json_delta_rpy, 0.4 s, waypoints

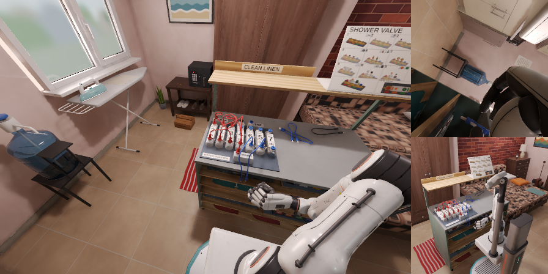R 460 -7 782, 74 64 -22, -66 75 -3, 16, tips 24 40 154, 24 93 157, 9 62 105, -14 57 94, -30 55 84. Base. Head 14 43. Camera 21 175 1541, 71 17 -69, 23 -97 0

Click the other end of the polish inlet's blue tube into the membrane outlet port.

{"arm": {"position": {"x": 7.6, "y": 11.7, "z": 16.0}, "rotation": {"roll": -1.2, "pitch": 1.1, "yaw": -6.5}, "grip": 0.09, "thumb": {"thumb_x": 0.0, "thumb_y": 2.5, "thumb_z": 0.0}, "index": {"index_x": 0.0, "index_y": -3.0, "index_z": -0.5}, "middle": {"middle_x": 0.0, "middle_y": 0.1, "middle_z": 0.3}, "little": {"little_x": 0.4, "little_y": 0.0, "little_z": -0.1}}, "base": {"forward": 0.1, "left": -0.2, "turn_left": 0.0}}
